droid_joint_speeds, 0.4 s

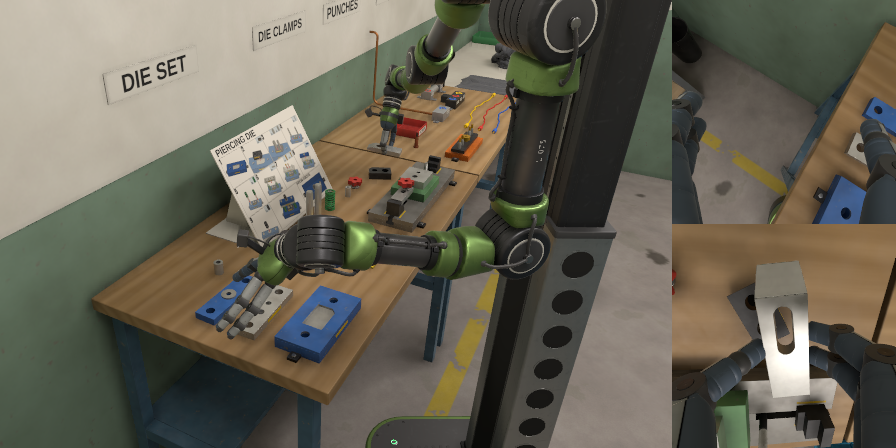R joints 85 40 34 17 -103 23, 160 -778 102, 2 -14 -99, -34 -93 12, 29, tips 0 -22 144, 12 25 146, -12 25 146. L joints 15 -9 114 50 -80 61, 539 231 231, 67 0 -74, 0 -100 0, 126, tips 0 75 145, 12 -74 147, -12 -74 147. Torso joints 829. Base. Camera 399 1057 869, -4 -86 -50, -100 3 3

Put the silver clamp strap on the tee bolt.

[0.15, -0.23, 0.47, -0.86, -0.18, -1.34, 0.88, 0.000, 0.000, 0.000, 0.000, 0.000, 0.000, 0.000, 0.000, 0.000, 0.00, 0.00, 0.00, 0.00, 0.00, 0.00, 0.00, 0.000, 0.000, 0.000, 0.000, 0.000, 0.000, 0.000, 0.000, 0.000, 0.000, 0.000, 0.000, 0.000]
